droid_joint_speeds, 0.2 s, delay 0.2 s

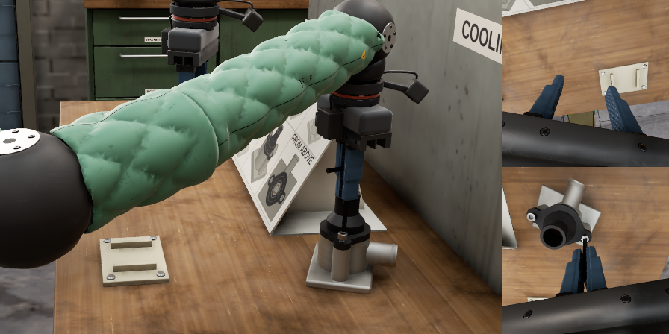R joints 89 64 -80 102 91 -99 -153, 765 -438 145, 0 0 -100, 19 -98 0, 6. L joints 108 9 -92 103 -73 86 67, 599 -220 203, 0 0 -100, -45 -89 0, 56. Torso joints 576. Base. Camera 367 -1386 543, 25 90 -34, 97 -26 4

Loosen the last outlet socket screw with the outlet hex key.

[0.01, 0.01, -0.02, 0.01, 0.00, 0.02, 2.02, 1.00, -0.01, 0.00, -0.01, 0.00, -0.01, -0.01, 0.00, 0.49, 0.006, 0.000, 0.000, 0.00]
